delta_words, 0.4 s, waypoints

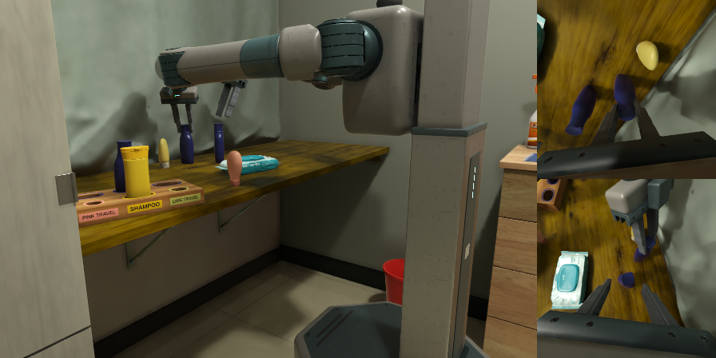R -176 85 1565, -33 92 -21, -53 0 85, 70. L -321 140 1534, 2 91 42, -100 0 6, 35. Base. Camera 1025, 0 22 98, 100 1 0

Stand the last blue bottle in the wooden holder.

R left 3 down 4 away 1 tipaway 0 L left 1 down 3 near 1 cw 1 close 10 B500499500
